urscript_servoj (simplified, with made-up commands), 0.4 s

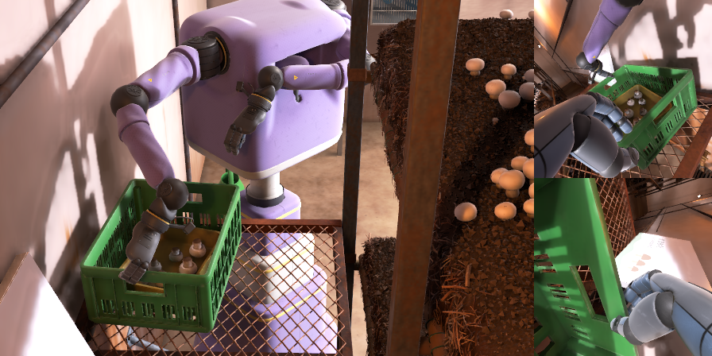R joints 95 76 -120 69 -132 67 -133, 376 -753 162, -49 -36 -79, 66 -75 -6, 4, tips 18 33 105, 26 53 106, 7 53 106. L joints 79 -23 -88 90 55 -60 54, 215 -295 250, -17 -16 -97, -40 91 -8, 20, tips 17 -22 105, 26 -58 106, 7 -58 106. Torso joints 516. Camera 1552 -1401 1168, -64 58 -51, 68 73 -2
right: servoj([1.6576, 1.3295, -2.0890, 1.2056, -2.2971, 1.1681, -2.3169])
right: rq_move(243)
right: set_thumb([0.018, 0.033, 0.105])
right: set_index([0.026, 0.053, 0.106])
right: set_middle([0.007, 0.053, 0.106])
left: servoj([1.3713, -0.3971, -1.5290, 1.5673, 0.9573, -1.0485, 0.9385])
left: rq_move(192)
left: set_thumb([0.017, -0.022, 0.105])
left: set_index([0.026, -0.058, 0.106])
left: set_middle([0.007, -0.058, 0.106])
set_torso([0.516])

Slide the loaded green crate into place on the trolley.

right: servoj([1.6538, 1.3251, -2.0881, 1.1917, -2.2927, 1.1549, -2.3279])
right: rq_move(255)
right: set_thumb([0.018, 0.043, 0.102])
right: set_index([0.026, 0.047, 0.104])
right: set_middle([0.007, 0.050, 0.105])
left: servoj([1.3706, -0.3960, -1.5297, 1.5692, 0.9567, -1.0487, 0.9397])
left: rq_move(191)
left: set_index([0.026, -0.058, 0.107])
left: set_middle([0.007, -0.058, 0.107])
